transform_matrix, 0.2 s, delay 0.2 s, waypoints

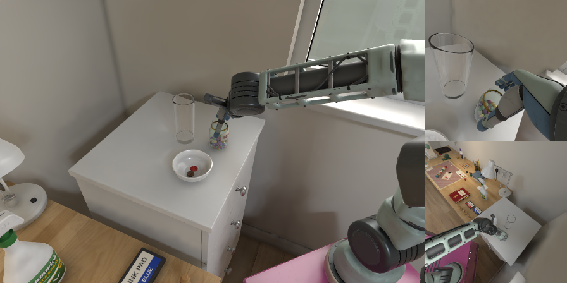R 678 230 965, 15 27 -95, 87 -49 0, 78, tips 13 -6 105, 18 85 106, 3 85 105, -11 85 102, -24 85 88. Camera 86 501 1465, 69 -30 -66, -37 -93 4
matrix: 0.466 0.872 0.151 0.678 0.829 -0.490 0.269 0.230 0.308 0.000 -0.951 0.965; gripper: 0.078; thumb: 0.013 -0.006 0.105; index: 0.018 0.085 0.106; middle: 0.003 0.085 0.105; ring: -0.011 0.085 0.102; little: -0.024 0.085 0.088

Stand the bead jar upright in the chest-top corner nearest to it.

matrix: 0.472 0.868 0.152 0.680 0.826 -0.496 0.267 0.231 0.308 0.000 -0.952 0.937; gripper: 0.049; thumb: 0.013 0.009 0.105; index: 0.018 0.069 0.106; middle: 0.003 0.068 0.105; ring: -0.010 0.068 0.102; little: -0.023 0.073 0.092
